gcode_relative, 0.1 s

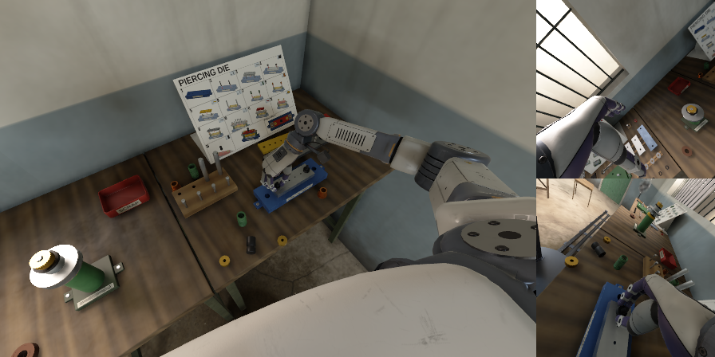R 495 -229 908, -4 0 -100, -1 100 1, 15, tips 15 30 125, 24 59 126, 7 60 126, -10 43 56, -22 42 51. L 357 515 1380, 0 0 -100, -100 0 0, 96, tips 15 12 123, 21 -106 124, 4 -106 125, -13 -107 122, -28 -104 102. Base. Head -24 53. Camera 117 -30 1513, 55 -24 -80, -41 -91 0

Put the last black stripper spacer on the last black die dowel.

T1 G91 G1 X0.0 Y0.0 Z0.0 A0.0 B0.0 C0.0 S20.2
T1 M100 (thumb) -0.1 -2.4 0.3
T1 M100 (index) 0.1 2.4 0.2
T1 M100 (middle) 0.0 2.3 0.2
